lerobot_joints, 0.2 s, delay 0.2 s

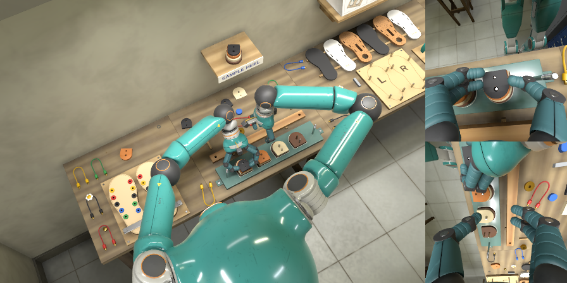R joints 76 92 -49 128 98 -89 57, 380 -300 143, 0 -1 -100, 100 0 0, 50, tips 0 -34 145, 12 33 147, -12 33 146. L joints 103 -3 -75 48 -66 94 148, 325 -196 51, -59 -3 -81, 18 97 -16, 36, tips 0 27 129, 12 -25 130, -12 -28 131. Torso joints 436. Base. Camera -220 137 1475, 44 -17 -88, -47 -88 -6
{"right_j1.pos": 76.0, "right_j2.pos": 91.7, "right_j3.pos": -49.4, "right_j4.pos": 128.1, "right_j5.pos": 97.9, "right_j6.pos": -89.2, "right_j7.pos": 57.2, "right_grip.pos": 40, "right_thumb_x.pos": 0.0, "right_thumb_y.pos": -34.3, "right_thumb_z.pos": 145.5, "right_index_x.pos": 11.5, "right_index_y.pos": 33.3, "right_index_z.pos": 146.5, "right_middle_x.pos": -11.5, "right_middle_y.pos": 33.3, "right_middle_z.pos": 146.5, "left_j1.pos": 102.8, "left_j2.pos": -3.0, "left_j3.pos": -74.8, "left_j4.pos": 47.9, "left_j5.pos": -65.7, "left_j6.pos": 93.7, "left_j7.pos": 147.8, "left_grip.pos": 29, "left_thumb_x.pos": 0.0, "left_thumb_y.pos": 27.0, "left_thumb_z.pos": 129.3, "left_index_x.pos": 11.5, "left_index_y.pos": -25.1, "left_index_z.pos": 129.6, "left_middle_x.pos": -11.5, "left_middle_y.pos": -27.7, "left_middle_z.pos": 130.7, "t1.pos": 436.1, "forward.pos": 0.0, "left.pos": 0.0, "turn_left.pos": 0.0}

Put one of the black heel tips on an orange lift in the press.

{"right_j1.pos": 76.0, "right_j2.pos": 91.7, "right_j3.pos": -49.4, "right_j4.pos": 128.1, "right_j5.pos": 97.9, "right_j6.pos": -89.2, "right_j7.pos": 57.2, "right_grip.pos": 40, "right_thumb_x.pos": 0.0, "right_thumb_y.pos": -34.5, "right_thumb_z.pos": 145.5, "right_index_x.pos": 11.5, "right_index_y.pos": 33.7, "right_index_z.pos": 146.6, "right_middle_x.pos": -11.5, "right_middle_y.pos": 33.6, "right_middle_z.pos": 146.5, "left_j1.pos": 102.8, "left_j2.pos": -3.0, "left_j3.pos": -74.8, "left_j4.pos": 47.9, "left_j5.pos": -65.7, "left_j6.pos": 93.6, "left_j7.pos": 147.8, "left_grip.pos": 35, "left_thumb_x.pos": 0.0, "left_thumb_y.pos": 30.5, "left_thumb_z.pos": 129.3, "left_index_x.pos": 11.5, "left_index_y.pos": -29.2, "left_index_z.pos": 129.6, "left_middle_x.pos": -11.5, "left_middle_y.pos": -30.6, "left_middle_z.pos": 130.3, "t1.pos": 436.1, "forward.pos": 0.0, "left.pos": -0.1, "turn_left.pos": 0.0}
